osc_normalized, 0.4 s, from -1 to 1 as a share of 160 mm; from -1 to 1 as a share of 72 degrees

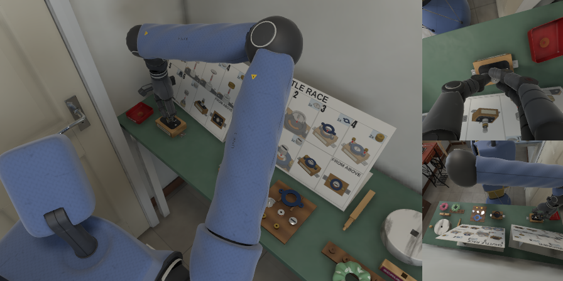R 652 216 86, 1 0 -100, 59 81 0, 2, tips 0 -15 177, 15 1 173, -15 19 179. Base. Camera -47 -351 930, 57 32 -76, 42 -90 -6

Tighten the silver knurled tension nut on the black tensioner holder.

[0.000, 0.000, 0.000, 0.000, 0.000, 0.000, 0.52, 0.000, -0.087, 0.001, 0.000, 0.168, 0.025, 0.000, 0.076, -0.006, 0.000, 0.000, 0.000]
